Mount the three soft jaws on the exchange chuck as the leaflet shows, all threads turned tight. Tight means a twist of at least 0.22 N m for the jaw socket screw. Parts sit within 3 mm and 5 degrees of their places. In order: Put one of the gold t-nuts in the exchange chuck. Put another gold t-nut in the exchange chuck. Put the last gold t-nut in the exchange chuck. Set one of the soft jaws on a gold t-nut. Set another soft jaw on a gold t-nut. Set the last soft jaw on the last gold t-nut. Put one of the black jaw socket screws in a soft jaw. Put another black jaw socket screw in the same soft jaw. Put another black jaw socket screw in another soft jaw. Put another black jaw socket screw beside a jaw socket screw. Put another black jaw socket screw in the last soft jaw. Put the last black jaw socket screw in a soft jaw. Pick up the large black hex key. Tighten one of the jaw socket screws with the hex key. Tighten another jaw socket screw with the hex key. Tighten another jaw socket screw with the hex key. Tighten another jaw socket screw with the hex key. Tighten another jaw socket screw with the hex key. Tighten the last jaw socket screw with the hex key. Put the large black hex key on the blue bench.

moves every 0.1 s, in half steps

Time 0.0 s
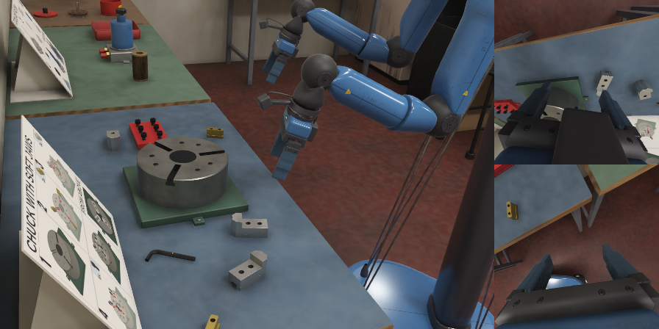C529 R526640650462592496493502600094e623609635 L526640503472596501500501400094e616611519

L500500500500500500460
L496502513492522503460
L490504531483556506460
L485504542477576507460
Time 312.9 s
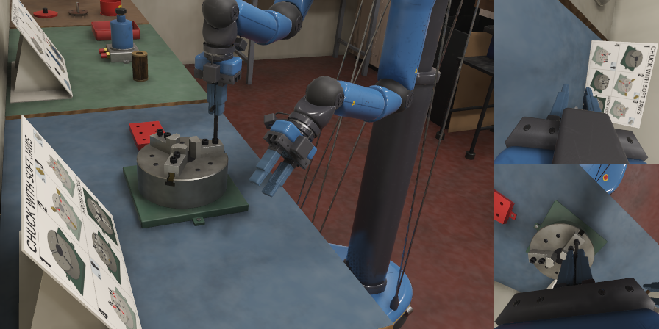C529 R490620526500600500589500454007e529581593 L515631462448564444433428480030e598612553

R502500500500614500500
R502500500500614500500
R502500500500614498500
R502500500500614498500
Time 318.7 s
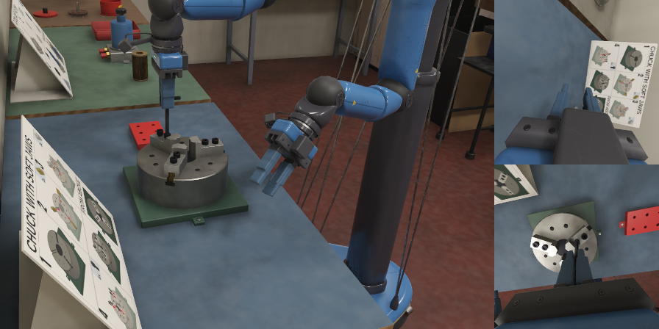C529 R461618527499600500464500593008e512561589 L515631463448564444433428480030e598612553

hold
hold
hold
R500500500500550500500
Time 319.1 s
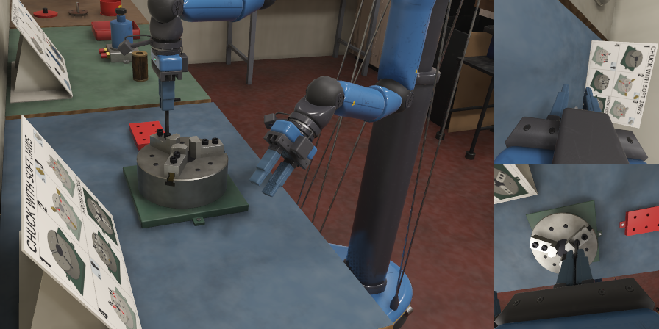C529 R461619527500600500464500593008e512561589 L515631462448564444433428480030e598612553

R500498500500598500500
R500496502500614498500
R500496502500614498500
R500498502500614500500
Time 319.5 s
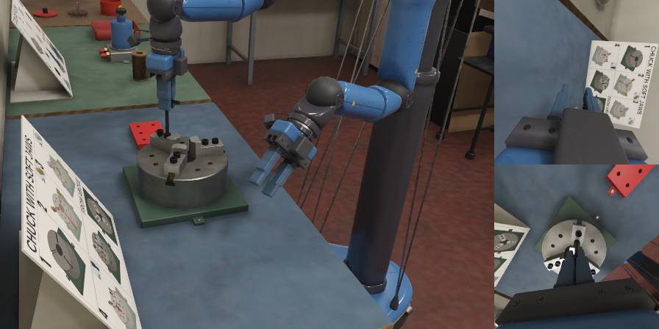C529 R461619527500600500542500591008e512561589 L515631462448564444433428480030e598612553

R500498502500616500500
R500498502500616500500
R502498502500614500500
R502498502500614500500
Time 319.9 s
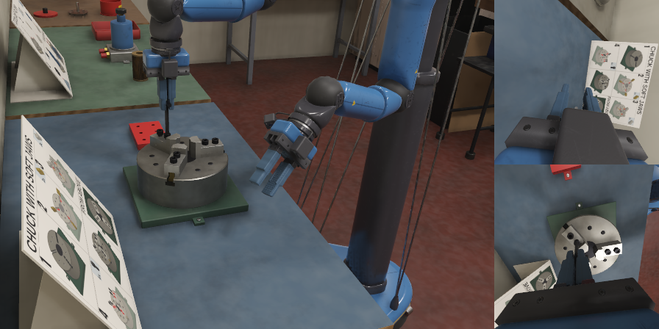C529 R461619527500600500597500525008e512562589 L515631462448564444433428480030e598612553

R502498502500614498500
R502498502500616498500
R502498502500614500500
R502498500500614500500
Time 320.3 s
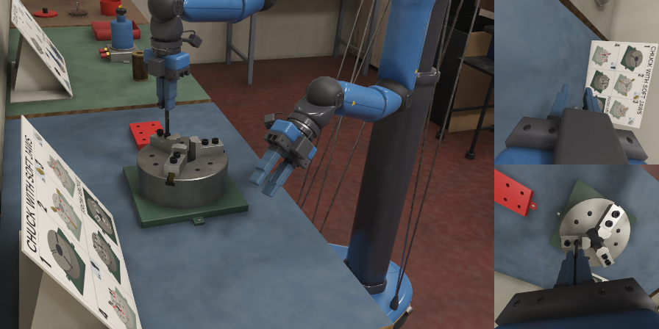C529 R461619527500600500587500450008e512563589 L515631462448564444433428480030e598612553

R502498500500616498500
R502498500500616498500
R502498500500614500500
R502498500500614500500
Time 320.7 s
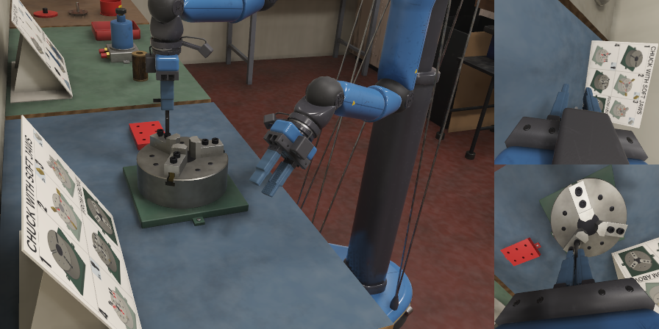C529 R461620527500600500506500400008e512562589 L515631462448564444433428480030e598612553

R502498500500616500500
R502498500500616500500
R502498498500614500500
R500498498500614500500
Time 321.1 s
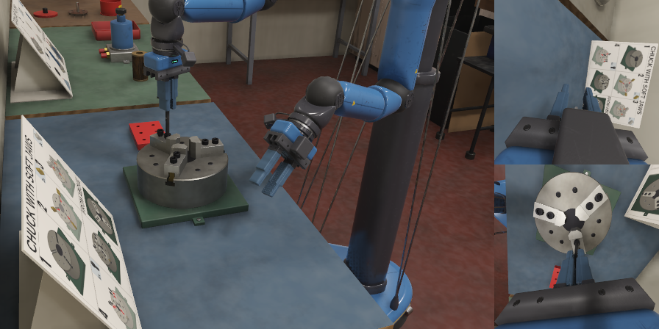C529 R462620527500600500427500432008e512562589 L515631462448564444433428480030e598612553

R500498498498616500500
R500498500498616500500
R500498500500606500500
R500496500500564500500
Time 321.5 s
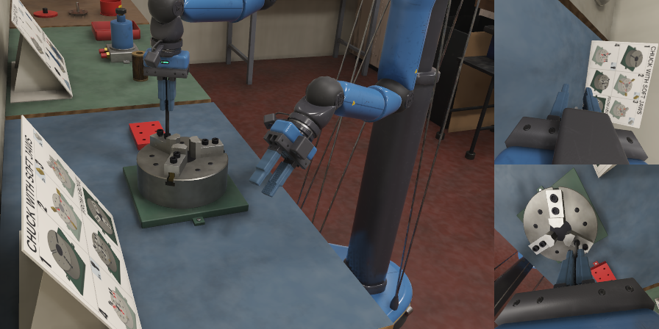C529 R461620527500600500401500511008e512561589 L515631462448564444433428480030e598612553

R500492500500522500500
R500488500
R502486500500492500500
R502490500500452500500
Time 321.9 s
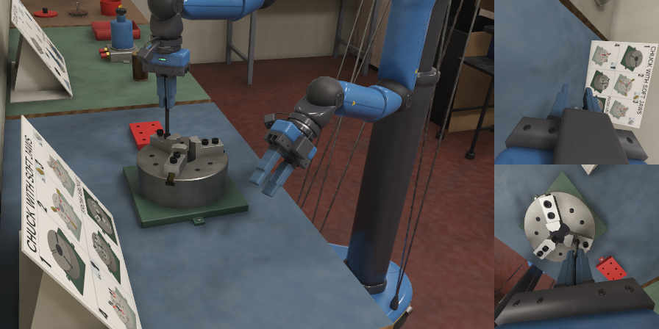C529 R461618527500600500402500520008e512561589 L515631462448564444433428480030e598612553

R502498502500410500500
R500500502500392500500
R500500502500388500500
R500498502500386500500
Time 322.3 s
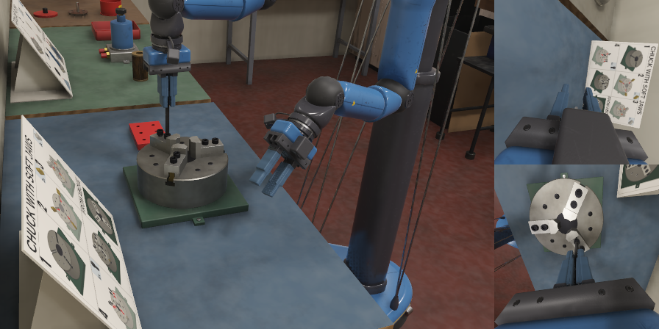C529 R461617527500600500411500454008e512561589 L515631462448564444433428480030e598612553

R502500502500388500500
R500500502500388500500
R500498502500386500500
R500498502500386500500
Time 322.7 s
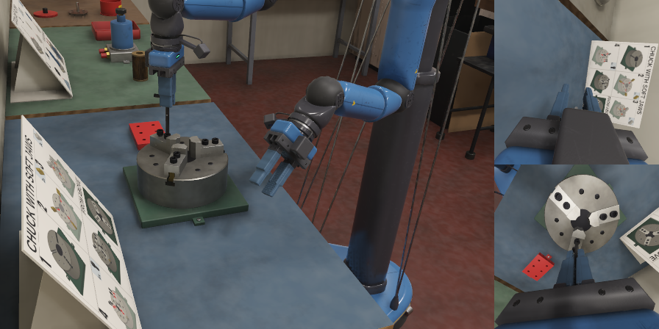C529 R462617527500600500488500401008e512562589 L515631462448564444433428480030e598612553

R500500502500388500500
R498500502500388500500
R498498500500388500500
R500498500500388502500
